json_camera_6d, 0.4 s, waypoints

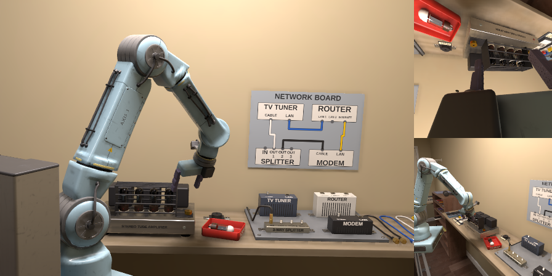R -35 143 1356, -28 82 49, -82 6 -57, 72. Base. Camera 546, 3 -99 -15
{"arm": {"position": [-0.035, 0.143, 1.356], "rotation": [0.497, 0.566, -0.658, -0.820, 0.058, -0.569], "gripper": 0.072}, "base": [0.000, 0.000, 0.000]}

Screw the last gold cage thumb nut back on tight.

{"done": true}
